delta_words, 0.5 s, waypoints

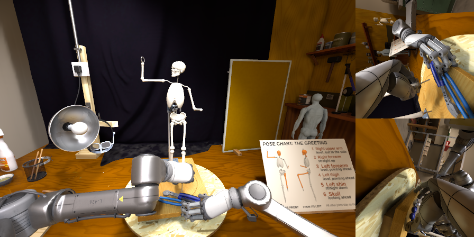R 65 468 456, -57 43 70, -77 1 -64, 81, tips 12 8 134, 29 111 133, 6 101 135, -11 97 132. L 14 385 495, -4 66 75, -100 2 -7, 0, tips 19 -50 132, 26 -56 136, 7 -49 132, -11 -48 129. Base. Head 0 15. Camera 541, 0 26 96, 100 0 0

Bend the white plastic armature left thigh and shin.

R up 5 away 3 cw 2 tipright 9 close 13t499495499i496487502m500498500r500503500 L right 2 up 1 near 4 tipaway 0t505464478i494524488m498505497r500501500 B500500500
